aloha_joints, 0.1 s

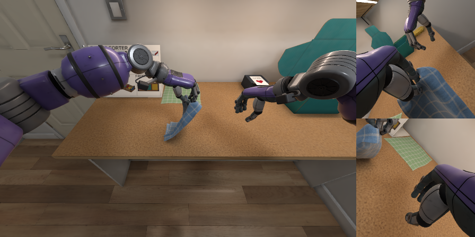R joints 100 73 -64 122 70 -65 30, 501 -240 162, 1 1 -100, 94 34 1, 32, tips 15 23 124, 21 71 125, 4 70 125, -13 71 122. L joints 114 31 -81 87 115 -49 -43, 552 -44 178, 6 -29 -95, -7 95 -30, 0, tips 16 -42 123, 21 -56 125, 4 -57 125, -12 -51 122. Torso joints 363. Base. Head 0 46. Camera 186 0 463, 70 0 -72, 0 -100 0
[1.989, 0.549, -1.421, 1.513, 2.014, -0.847, -0.746, 0.00, 0.016, -0.042, 0.123, 0.021, -0.056, 0.125, 0.004, -0.057, 0.125, -0.012, -0.051, 0.122, 1.752, 1.270, -1.120, 2.130, 1.219, -1.131, 0.532, 0.33, 0.015, 0.023, 0.124, 0.021, 0.071, 0.125, 0.004, 0.070, 0.125, -0.013, 0.071, 0.122, 0.363, 0.000, 0.000, 0.000, 0.000, 0.801]

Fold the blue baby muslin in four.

[1.981, 0.617, -1.353, 1.565, 2.052, -0.811, -0.752, 0.00, 0.016, -0.051, 0.119, 0.021, -0.049, 0.122, 0.004, -0.053, 0.124, -0.012, -0.051, 0.122, 1.754, 1.270, -1.119, 2.131, 1.220, -1.134, 0.532, 0.33, 0.015, 0.023, 0.124, 0.021, 0.071, 0.125, 0.004, 0.069, 0.125, -0.013, 0.071, 0.122, 0.362, 0.000, 0.000, 0.000, 0.000, 0.804]
